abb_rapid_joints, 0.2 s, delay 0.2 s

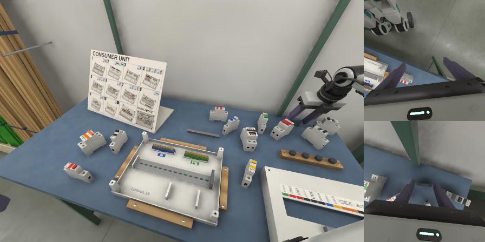R joints 100 83 -110 69 -89 64 11, 465 -672 38, 28 -13 -95, -41 -91 0, 64. L joints 115 77 -98 119 103 -101 43, 360 353 163, 0 0 -100, 0 100 0, 128. Torso joints 349. Base. Camera 150 -25 476, 71 -23 -67, -30 -95 0
T_ROB_R: MoveAbsJ [99.8,82.5,-109.5,68.8,-88.8,63.6,10.7], vmax, fine, tool0;
T_ROB_R: g_MoveTo 63.8;
T_ROB_L: MoveAbsJ [115.1,77.1,-98.4,119.1,102.8,-101.2,42.9], vmax, fine, tool0;
T_ROB_L: g_MoveTo 128.0;
Set_torso [349.4];
Set_base [0.0,0.0,0.0];

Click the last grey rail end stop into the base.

T_ROB_R: MoveAbsJ [99.8,82.5,-109.5,68.7,-88.8,63.6,10.7], vmax, fine, tool0;
T_ROB_R: g_MoveTo 36.8;
